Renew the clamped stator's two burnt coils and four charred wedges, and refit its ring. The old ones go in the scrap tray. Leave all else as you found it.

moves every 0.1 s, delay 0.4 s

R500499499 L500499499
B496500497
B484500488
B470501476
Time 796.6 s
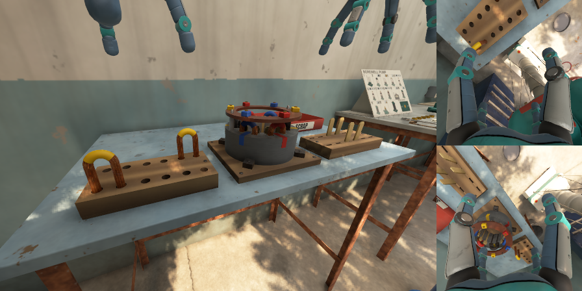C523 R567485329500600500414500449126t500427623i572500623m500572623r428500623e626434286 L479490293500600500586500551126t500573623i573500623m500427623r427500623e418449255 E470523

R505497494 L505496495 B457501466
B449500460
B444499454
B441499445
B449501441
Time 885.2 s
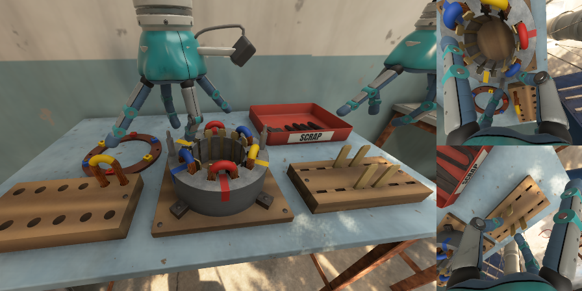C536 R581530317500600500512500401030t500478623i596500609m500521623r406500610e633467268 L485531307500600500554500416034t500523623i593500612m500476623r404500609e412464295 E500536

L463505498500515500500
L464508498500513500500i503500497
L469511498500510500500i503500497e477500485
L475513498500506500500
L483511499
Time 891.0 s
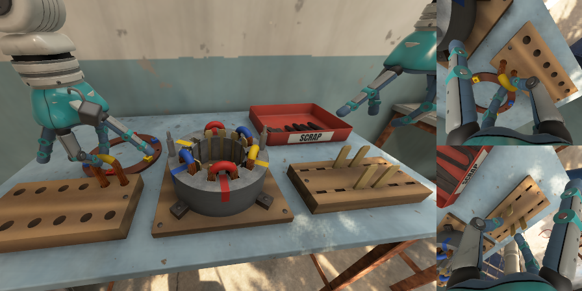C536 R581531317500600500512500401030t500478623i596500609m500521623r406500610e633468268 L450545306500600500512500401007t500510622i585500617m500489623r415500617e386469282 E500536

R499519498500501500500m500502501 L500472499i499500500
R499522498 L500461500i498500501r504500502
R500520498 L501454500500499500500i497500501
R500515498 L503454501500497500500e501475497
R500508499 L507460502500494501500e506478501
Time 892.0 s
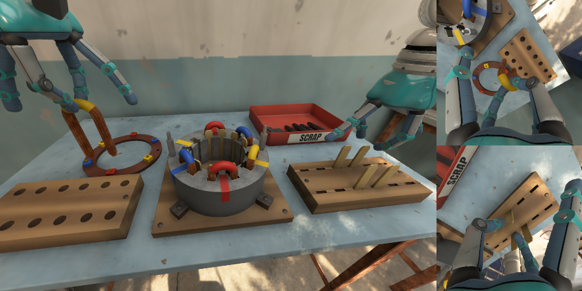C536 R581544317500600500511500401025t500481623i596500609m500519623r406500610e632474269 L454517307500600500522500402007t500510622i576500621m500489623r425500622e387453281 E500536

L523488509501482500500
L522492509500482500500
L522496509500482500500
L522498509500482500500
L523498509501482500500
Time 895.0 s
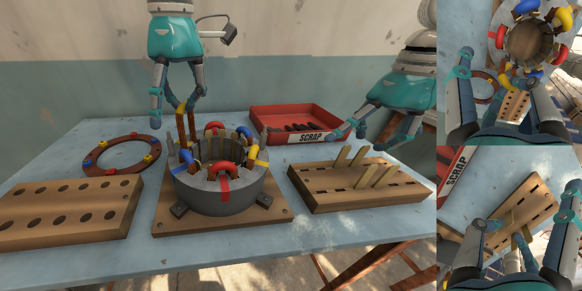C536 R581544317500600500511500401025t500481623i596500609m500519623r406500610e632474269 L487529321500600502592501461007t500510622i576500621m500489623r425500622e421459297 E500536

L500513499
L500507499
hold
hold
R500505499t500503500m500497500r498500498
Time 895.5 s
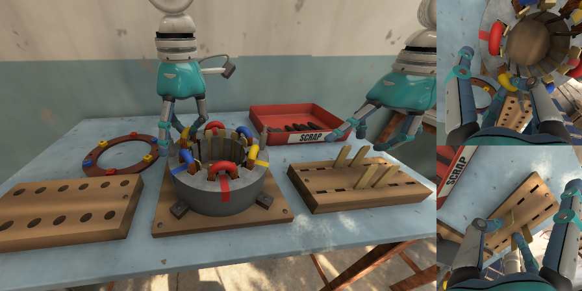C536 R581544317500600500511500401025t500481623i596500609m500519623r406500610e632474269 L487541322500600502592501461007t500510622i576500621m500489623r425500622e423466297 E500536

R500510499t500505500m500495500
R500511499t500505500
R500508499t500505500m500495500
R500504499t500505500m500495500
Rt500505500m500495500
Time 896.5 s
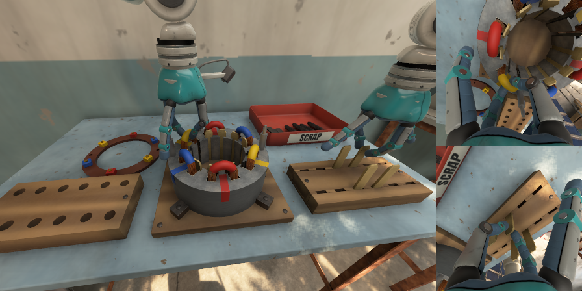C536 R581549317500600500511500401007t500490623i596500609m500511623r406500611e632477269 L488542322500600502592501461007t500509622i576500621m500489623r425500622e423466297 E500536

Rt500507495i499500501m500488493r499500499
Rt500513491i496500503m500480486r501500501
Rt500517488i495500504m500476482r504500503
Rt500516489i495500504m500478483r505500504
Rt500516489i495500504m500477483r505500504
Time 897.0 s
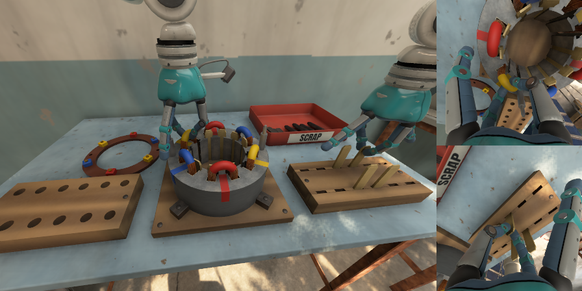C536 R581549317500600500511500401000t500493623i596500609m500507624r407500611e632477269 L487542322500600502592501461007t500509622i576500621m500489623r425500622e423466297 E500536

Ri495500504r506500504 Lt500487493i499500500m500521487
Ri494500504r504500503 L500498499
Ri494500504
Ri494500504r502500501
Ri494500503r501500500
L500498499
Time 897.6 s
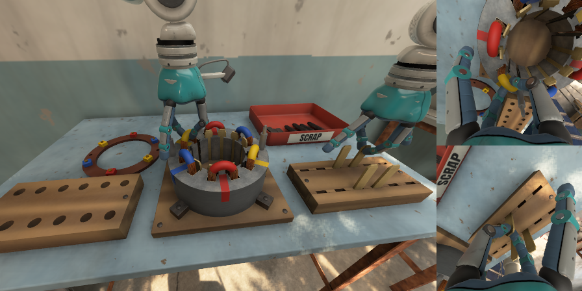C536 R581549317500600500511500401000t500495622i588500615m500506623r414500617e632477269 L487542322500600502592501461007t500510623i575500622m500489623r425500622e423466297 E500536

Ri497500502r503500501
Ri496500502r505500503
hold
Rt500516490i498500501r505500503
R500497499i498500500r503500501 L500499499t500493496m500511494
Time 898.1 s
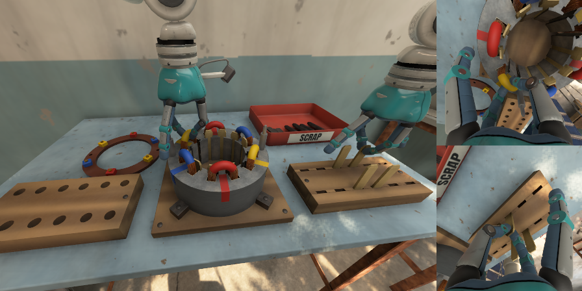C536 R581549317500600500511500401000t500495622i580500620m500506623r417500618e632477269 L488542322500600502592501461007t500510623i575500622m500489622r425500622e423466297 E500536

R500494499 Lt500499500m500501500
R500487499 L500496499t500502500m500499500
R500477499r502500501 L500492499t500503500m500497500
R499467500 L498484499t500504499m500497499
R498460500 L495475499t500508500i506500497m500492500r494500497
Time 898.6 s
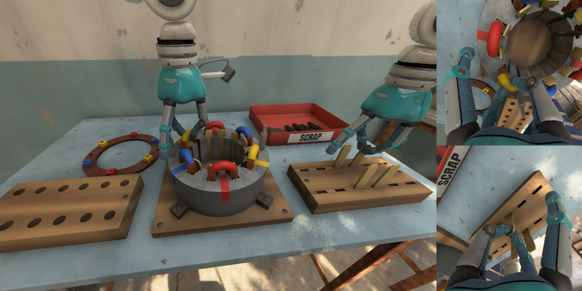C536 R581548317500600500511500401000t500495623i576500622m500506623r423500621e632476269 L488542322500600502592501461008t500510623i575500622m500488623r425500622e423466297 E500536

R493459497500498500500 L488471501t500508500i510500495r488500494
R485462496500495500500 L478474503i515500491r487500492
R475468494500491500500 L466480505t500503500i512500493m500497500r489500493
R464474493500487500500 L456489506i512500492m500498500
R457479491500485500500 L450496507499500500500r495500496
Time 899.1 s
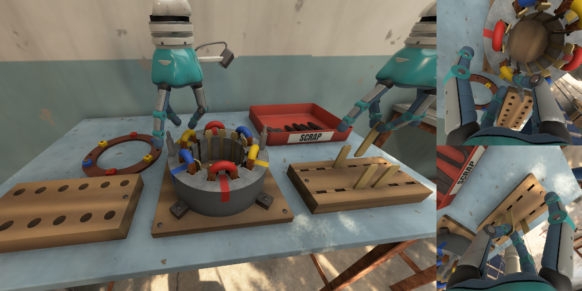C536 R580531317500600500513500401000t500495623i576500621m500506623r425500622e633469269 L485533322500600502592501461023t500519623i579500620m500482623r420500620e419461296 E500536

R454482491500485500500 L448499507i505500496
R453484490500484500500 L448498507499500500500i503500498r497500497
R453484490500484500500 L448498507r497500497
R453486490500484500500e464494523 L448498508r496500497
R452489490500484500500e463493521 L447499508
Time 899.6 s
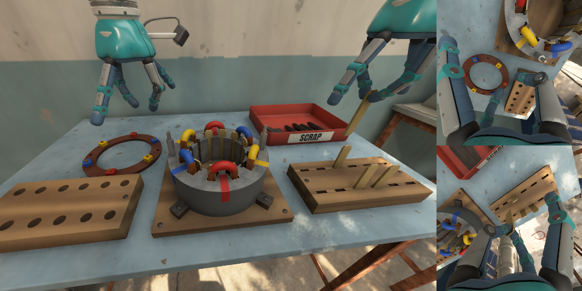C536 R560518313500600500535500406000t500495623i576500621m500506623r425500622e623465278 L461527326500600502592501461030t500521623i594500610m500478623r410500614e400458290 E500536

R452493490500484500500 L451499507499500500500e478496482
R452496489500484500500 L457498506r497500497e483496485
R456500490500485500500 L467497505r497500497e487498488
R462507491500487501500 L477499502r497500497e491502492
R472511494500490501500 L488498501r498500498
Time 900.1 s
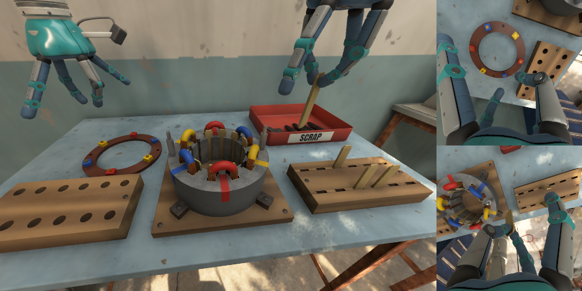C536 R534512308500600500562500422000t500495623i576500621m500506623r425500622e604462290 L433527330500600500592500461030t500521623i596500609m500478623r407500612e384457279 E500536

R484513496500494500500 L496498500
R493512498500497500500
R498507499 Lr498500498
R500503499 Lr498500498
hold
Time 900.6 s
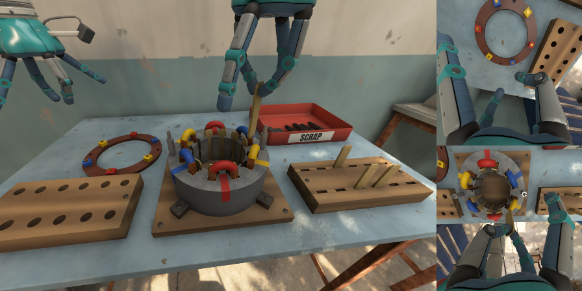C536 R516516305500600500578500437000t500495623i576500621m500506623r425500622e587465296 L422527332500600500592500461030t500521623i596500609m500478623r408500612e380457275 E500536

hold
hold
R499500498499500499500 Lr496500497
R499503498499500498500
R499510498499500498500
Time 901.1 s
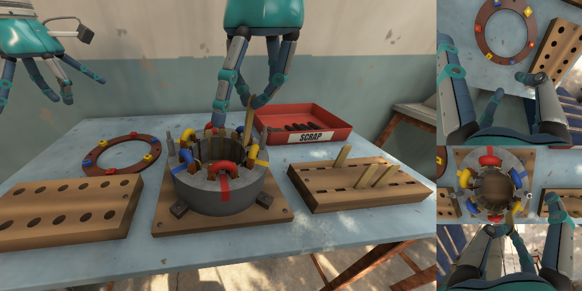C536 R516519305500600500578500438000t500495623i576500621m500506623r425500622e587466296 L422527332500600500592500461030t500521623i596500609m500478623r410500614e380457275 E500536

R499515499 Lr497500497
R499516499 Lr497500497
R500514499 Lr497500497
R500511499 Lr498500498
R500508499
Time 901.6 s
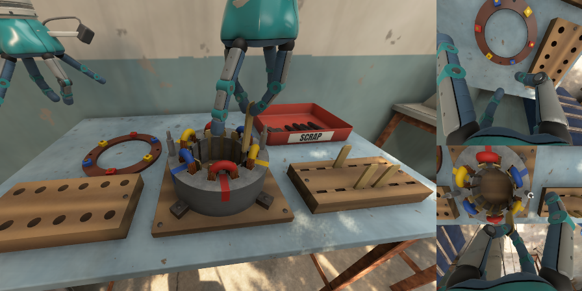C536 R515523305502600498578497438000t500495623i576500621m500506623r425500622e585468296 L422527332500600500592500461030t500521623i596500609m500478623r407500611e380457275 E500536

R500505499
R500503499 Lr496500496
R500501499
hold
hold
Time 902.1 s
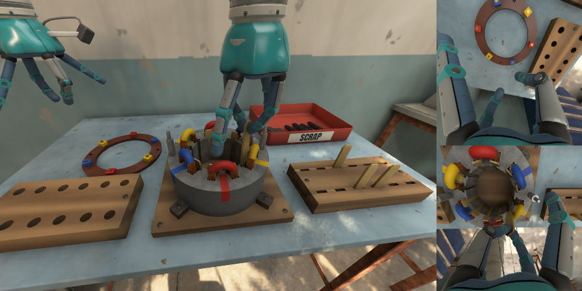C536 R515530305502600498578497438000t500495623i576500621m500506623r425500622e585472296 L422527332500600500592500461030t500521623i596500609m500478623r408500612e380457275 E500536

R500500499t500524480i502500500m500467469r498500499
R500502499t500533467m500459448
R500507499t500533466i501500500m500459446r499500499
R500512499t500532467i499500501
R501517499t500532468i498500501r501500500
R501520499
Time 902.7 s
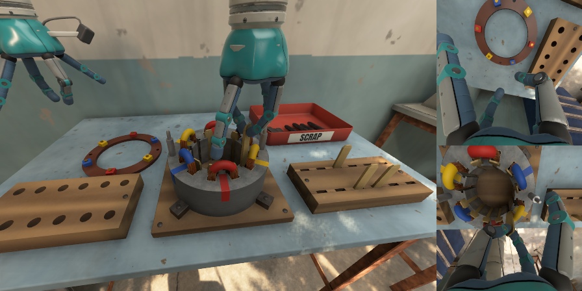C536 R515530305502600498578497438000t500496622i577500621m500506622r424500622e585472296 L422527332500600500592500461030t500521623i596500609m500478623r408500612e380457275 E500536

R501518499499500500500
R501514499
R501510498
hold
hold
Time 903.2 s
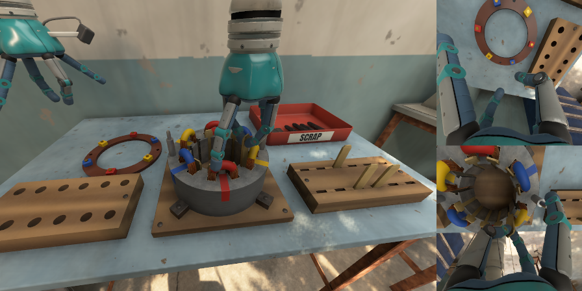C536 R515537305502600498578497438000t500496621i576500622m500506622r425500622e584476296 L422527332500600500592500461030t500521623i596500609m500478623r408500612e380457276 E500536

hold
R500502499t500519486i499500500m500472477
R500500499t500501500i499500500m500499500
R500498499t500498500i500500501m500501500
R500494499t500497500i500500501m500502500
R498486501t500497499i499500500m500502499
R493480504501500500500t500492500i504500497m500507499r494500497
R483483511501500501500t500483501i511500493m500517499r489500494
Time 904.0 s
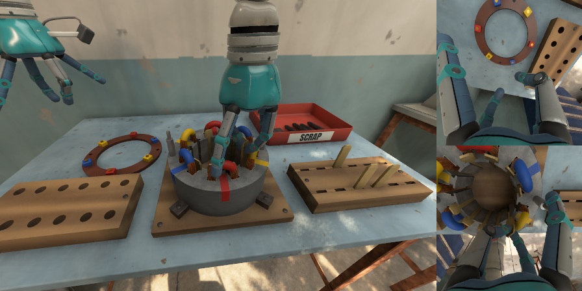C536 R515538305502600498578497438000t500495622i577500621m500508623r425500622e584477296 L422527332500600500592500461030t500521623i596500609m500478623r408500612e380457275 E500536

R475490516502500502500t500476501i514500491m500525499r485500491
R478496514t500472501i513500492m500528501r488500493 L500499500
R486499509t500472500i510500493m500528501r492500495
R494500504t500480500i507500495m500520501r494500495
Rr495500496
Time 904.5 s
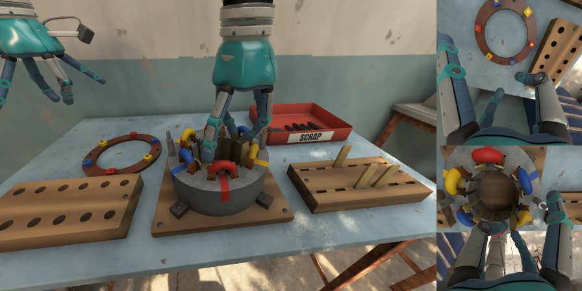C536 R510532309501600498578498438022t500482623i583500618m500518622r418500618e578473297 L422527332500600500592500461030t500521623i596500609m500478623r408500612e380457276 E500536

hold
Ri501500499
hold
hold
R500501499
